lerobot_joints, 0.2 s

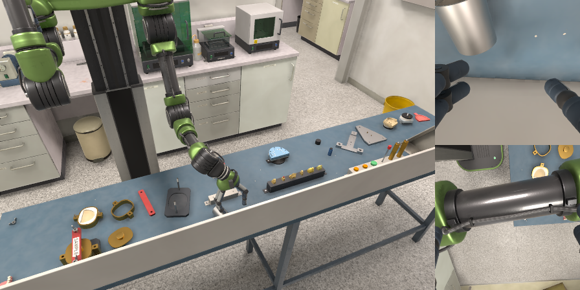R joints -5 82 124 -3 115 2, 276 -198 1552, 0 0 -100, 100 0 0, 126, tips 0 -75 146, 12 74 147, -12 74 147. L joints 1 22 77 -44 -81 -84, 680 312 947, 33 7 -94, -1 100 7, 74, tips 0 46 146, 12 -45 147, -12 -45 147. Torso joints 726. Base. Camera 1337 4 1853, -72 27 -64, 36 93 -1
{"right_j1.pos": -4.9, "right_j2.pos": 81.6, "right_j3.pos": 123.9, "right_j4.pos": -3.4, "right_j5.pos": 114.6, "right_j6.pos": 2.4, "right_grip.pos": 100, "right_thumb_x.pos": 0.0, "right_thumb_y.pos": -74.8, "right_thumb_z.pos": 145.6, "right_index_x.pos": 11.5, "right_index_y.pos": 73.6, "right_index_z.pos": 146.7, "right_middle_x.pos": -11.5, "right_middle_y.pos": 73.6, "right_middle_z.pos": 146.7, "left_j1.pos": 0.6, "left_j2.pos": 22.4, "left_j3.pos": 76.8, "left_j4.pos": -44.1, "left_j5.pos": -81.4, "left_j6.pos": -83.9, "left_grip.pos": 58, "left_thumb_x.pos": 0.0, "left_thumb_y.pos": 45.9, "left_thumb_z.pos": 145.7, "left_index_x.pos": 11.5, "left_index_y.pos": -44.8, "left_index_z.pos": 146.9, "left_middle_x.pos": -11.5, "left_middle_y.pos": -44.7, "left_middle_z.pos": 146.7, "t1.pos": 725.9, "forward.pos": 0.0, "left.pos": 0.0, "turn_left.pos": 0.0}

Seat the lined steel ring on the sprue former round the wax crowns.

{"right_j1.pos": -4.9, "right_j2.pos": 81.5, "right_j3.pos": 123.9, "right_j4.pos": -3.4, "right_j5.pos": 114.7, "right_j6.pos": 2.3, "right_grip.pos": 100, "right_thumb_x.pos": 0.0, "right_thumb_y.pos": -74.8, "right_thumb_z.pos": 145.6, "right_index_x.pos": 11.5, "right_index_y.pos": 73.6, "right_index_z.pos": 146.8, "right_middle_x.pos": -11.5, "right_middle_y.pos": 73.6, "right_middle_z.pos": 146.8, "left_j1.pos": -2.7, "left_j2.pos": 16.4, "left_j3.pos": 82.8, "left_j4.pos": -48.7, "left_j5.pos": -81.8, "left_j6.pos": -70.2, "left_grip.pos": 59, "left_thumb_x.pos": 0.0, "left_thumb_y.pos": 46.2, "left_thumb_z.pos": 145.7, "left_index_x.pos": 11.5, "left_index_y.pos": -45.2, "left_index_z.pos": 146.9, "left_middle_x.pos": -11.5, "left_middle_y.pos": -45.2, "left_middle_z.pos": 146.7, "t1.pos": 726.0, "forward.pos": 0.0, "left.pos": 0.0, "turn_left.pos": 0.0}
